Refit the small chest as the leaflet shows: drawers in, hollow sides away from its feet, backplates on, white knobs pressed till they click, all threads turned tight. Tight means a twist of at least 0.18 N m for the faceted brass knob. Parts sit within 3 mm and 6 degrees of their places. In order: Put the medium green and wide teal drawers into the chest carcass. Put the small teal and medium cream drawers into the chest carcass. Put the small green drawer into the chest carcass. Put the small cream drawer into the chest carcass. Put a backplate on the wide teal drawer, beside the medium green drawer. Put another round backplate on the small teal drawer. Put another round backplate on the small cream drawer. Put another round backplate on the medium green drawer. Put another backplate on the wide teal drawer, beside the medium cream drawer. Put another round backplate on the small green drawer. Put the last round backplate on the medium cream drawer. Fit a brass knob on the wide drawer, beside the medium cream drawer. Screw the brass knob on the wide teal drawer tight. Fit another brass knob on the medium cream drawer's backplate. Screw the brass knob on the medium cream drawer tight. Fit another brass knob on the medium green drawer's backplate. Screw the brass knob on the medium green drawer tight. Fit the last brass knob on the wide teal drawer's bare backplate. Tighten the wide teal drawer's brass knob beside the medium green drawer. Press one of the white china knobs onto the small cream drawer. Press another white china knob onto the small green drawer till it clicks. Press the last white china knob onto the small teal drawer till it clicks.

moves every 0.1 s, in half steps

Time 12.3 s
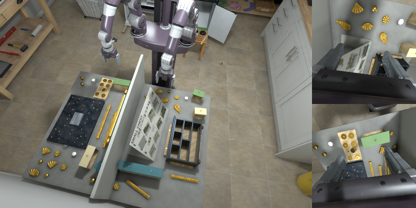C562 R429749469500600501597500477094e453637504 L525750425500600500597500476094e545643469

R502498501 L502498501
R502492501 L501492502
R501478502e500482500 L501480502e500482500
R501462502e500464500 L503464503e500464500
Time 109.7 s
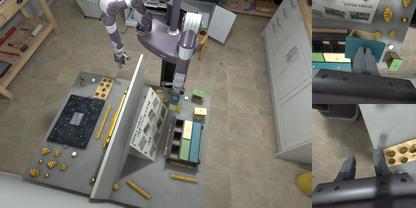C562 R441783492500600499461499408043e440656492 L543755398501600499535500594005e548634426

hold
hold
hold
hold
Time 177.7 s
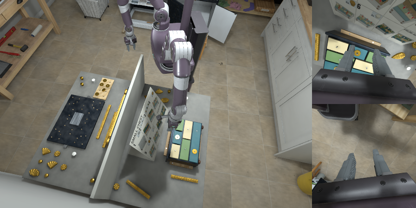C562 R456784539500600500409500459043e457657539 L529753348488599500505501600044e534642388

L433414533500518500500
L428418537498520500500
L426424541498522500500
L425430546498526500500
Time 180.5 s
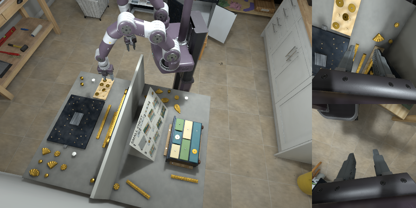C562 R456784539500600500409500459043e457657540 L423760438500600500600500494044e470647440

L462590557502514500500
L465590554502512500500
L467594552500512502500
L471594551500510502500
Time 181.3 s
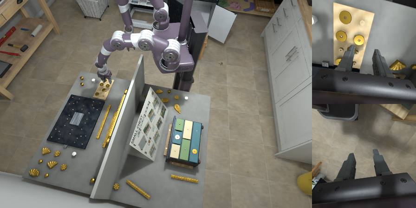C562 R456784540500600500409500459043e457657540 L410799459501600500598499481044e453685453

L488570527
L494542513500502502500
hold
hold
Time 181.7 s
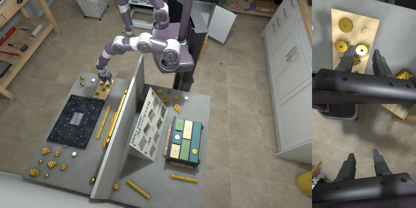C562 R456784540500600500409500459043e457657540 L409806461501600500598499479044e453696456

hold
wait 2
L502500498
L504500497
hold
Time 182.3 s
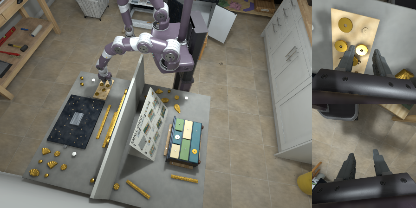C562 R456784540500600500409500459043e457657540 L409807461500600500598500479044e453696455

hold
hold
L495508495502512500493
L489520490502522502500
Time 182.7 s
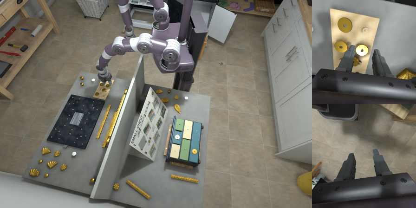C562 R456784540500600500409500459043e457657540 L408808461500600501597500474037e453697455

L493526491500518502500
L497524496
L500516498
hold
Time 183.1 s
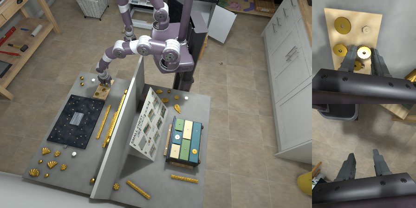C562 R456784539500600500409500459043e457657540 L407813460500600500595500469037e453703454

hold
hold
hold
L502498500500500500490
hold
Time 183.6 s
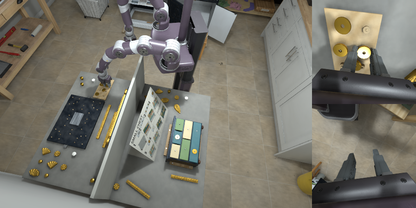C562 R456784539500600500409500459043e457657540 L407813460500600500595500469032e453703454

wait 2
L502496498
L502488498
L504474497
L510452489500498500500
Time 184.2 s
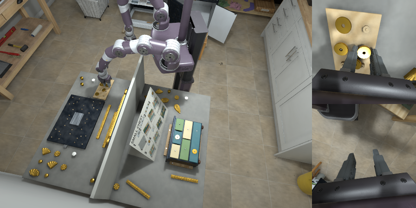C562 R456784539500600500409500459043e457657540 L407810460499600500595501469032e453700454

L515432478500496500500
L523414463500492500500
L531404452500490498500
L535402446500488498500
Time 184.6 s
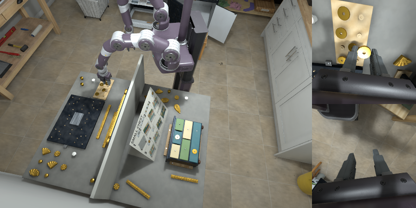C562 R456784540500600500409500459043e457657540 L411794453499600501596501474032e454681450

L538404445500488498500
L540404443500488498500
L540406441498486498500
L542408439498484498500
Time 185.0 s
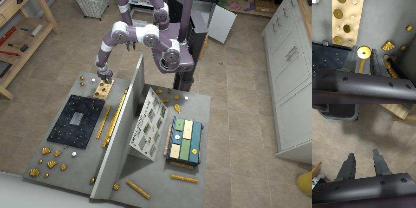C562 R456784539500600500409500459043e457657540 L419775441499600501598501483032e461661443

L545410437500484498500
L547410438500484498500
L549412436500482498500
L551414436498480498500
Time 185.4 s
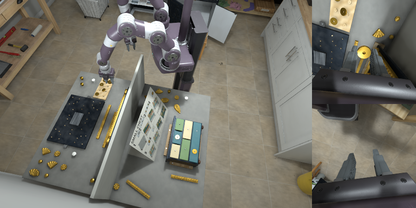C562 R456784539500600500409500459043e457657540 L428756429499600501600502494032e472644435

L553418436498478498500
L555420435498476498500
L557424433500474498500
L562428432500474498500
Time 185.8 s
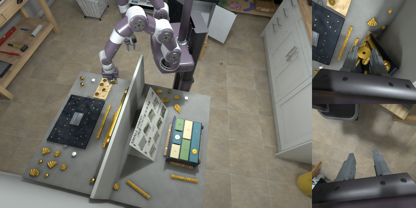C562 R456784539500600500409500459043e457657540 L439740415499600501599501511032e485632430

L566430430500470498500
L572436431498468498500
L576444429498464498500
L578454428498462498500
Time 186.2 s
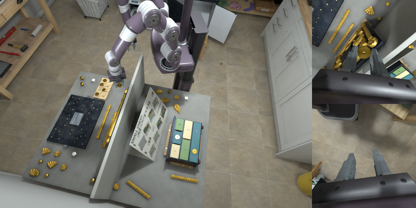C562 R456784539500600500409500459043e457657540 L454727401499600501594501534032e500624427

L583460426500460498500
L586470427500458498500
L588480427498456498500
L590490427498456498500
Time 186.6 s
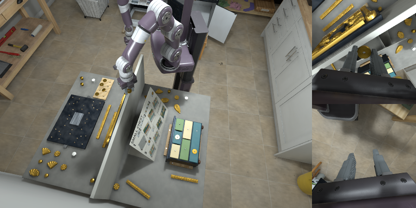C562 R456784539500600500409500459043e457657540 L471721386499600501580500560032e510621424

L592500428498456498500
L592510430498458498500
L590518429498458498500
L588528429498460498500
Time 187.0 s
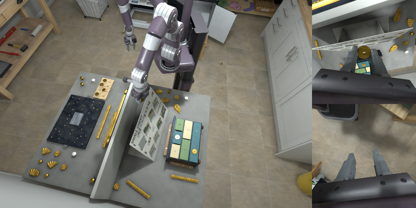C562 R456784539500600500409500459043e457657540 L490723371499600501558500581032e516621418

L588536431498464498500
L584544433498468498500
L582548432498470498500
L578554432498474498500
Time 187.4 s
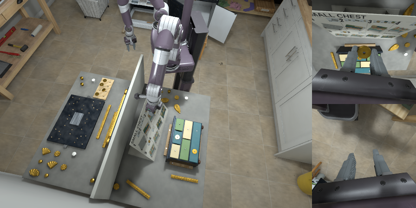C562 R456784539500600500409500459043e457657540 L507732357499600501537499593032e520627405

L574560433498476500500
L572564433498480500500
L570566433496482497500
L567570434496486497500
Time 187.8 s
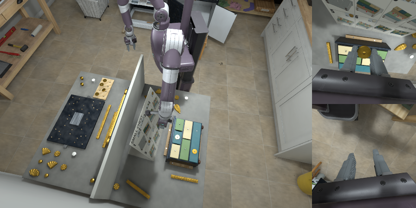C562 R456784539500600500409500459043e457657540 L521745343499600501523499597032e525637391

L563572436498488500500
L561574438498490500500
L559576437498492500500
L555580439496494497500
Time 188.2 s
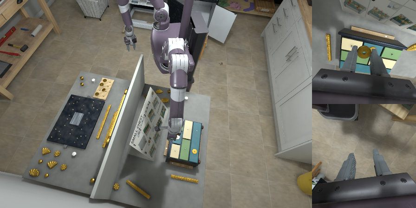C562 R456784539500600500409500459043e457657540 L534761330499600501515499599032e532653377

L552580442496494497500
L543574451
L531562464
L519536480
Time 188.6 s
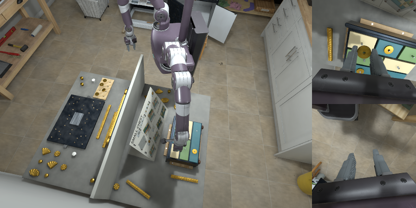C562 R456784539500600500409500459043e457657540 L543776320500600501513499599032e537671369

hold
hold
L499498504
hold
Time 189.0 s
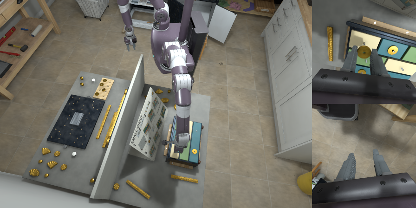C562 R456784539500600500409500459043e457657540 L543778319500600500513500599032e538672369

hold
hold
L499498504
hold
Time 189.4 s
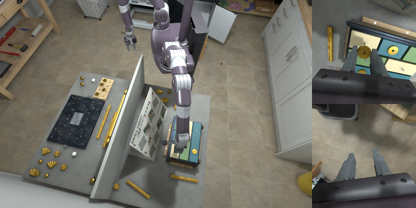C562 R456784539500600500409500459043e457657540 L543778319500600500513500599032e538672369

hold
hold
L502514500
L502532500
